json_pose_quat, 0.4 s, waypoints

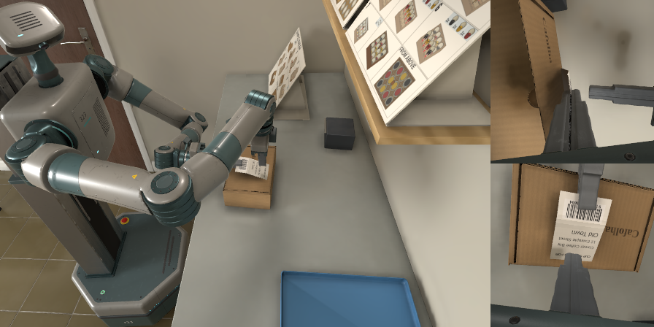R 673 -99 139, 3 20 -98, 17 96 20, 0. L 593 -71 107, 99 -9 -10, 10 -2 99, 0. Base. Camera 629 -848 845, -1 73 -69, 100 -3 -5
{"right": {"position": [0.673, -0.099, 0.139], "rotation": [0.006, 0.086, 0.991, 0.101], "gripper": 0.000}, "left": {"position": [0.593, -0.071, 0.107], "rotation": [0.494, 0.550, 0.499, 0.453], "gripper": 0.000}, "base": [0.000, 0.000, 0.000]}

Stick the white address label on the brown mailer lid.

{"right": {"position": [0.674, -0.089, 0.092], "rotation": [0.009, 0.090, 0.990, 0.104]}, "left": {"position": [0.587, -0.071, 0.093], "rotation": [0.494, 0.551, 0.498, 0.453]}}
